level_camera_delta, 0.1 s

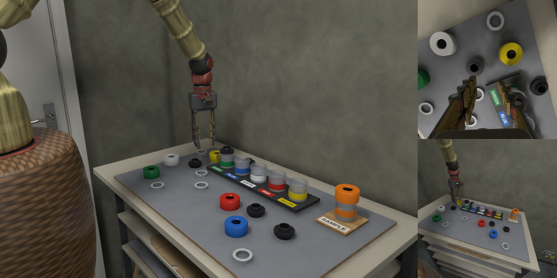R -28 395 1179, 1 100 0, 95 -1 31, 44. Base. Camera 1360, -1 31 95, 100 3 0

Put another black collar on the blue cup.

R470526512500500500500 B500500500
